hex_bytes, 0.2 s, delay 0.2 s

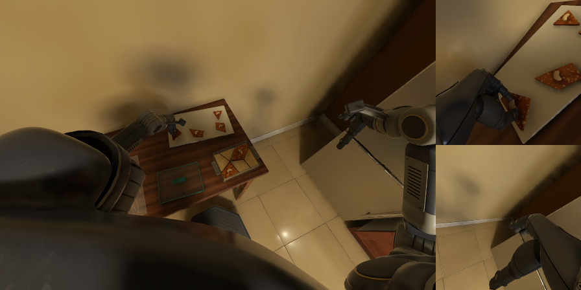R 401 383 275, 3 100 8, 40 -8 91, 96, tips 15 -12 123, 21 106 124, 4 106 125, -13 107 122, -28 104 102. L -225 607 435, 0 100 0, 3 0 -100, 8, tips 15 -29 124, 16 -61 125, 6 -44 66, -10 -41 59, -21 -41 54. Base. Head 20 60. Camera 799, 0 87 50, 100 0 0

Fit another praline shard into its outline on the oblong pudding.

800800800800800800000800800800800800800800800800800800800800800800800800800800800800FFF800800800800800800800800800800800800800800800800800800800800
